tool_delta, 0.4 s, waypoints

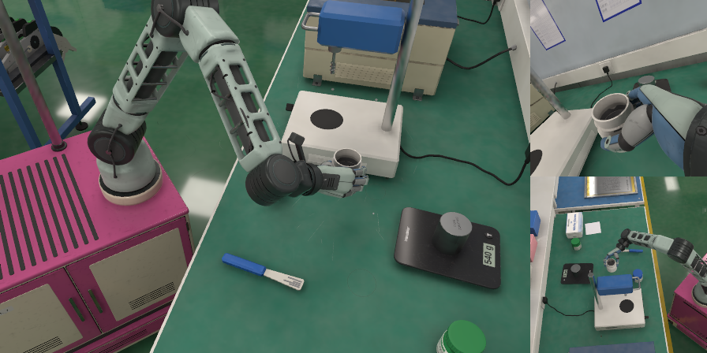R 170 691 706, 31 50 81, 93 0 -36, 60, tips 12 7 104, 18 78 106, 3 80 105, -11 78 102, -23 75 91. Camera 844, 0 71 70, 100 0 0

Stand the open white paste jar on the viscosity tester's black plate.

R577441607507500496485t503531494i499484500m501489500r500495500
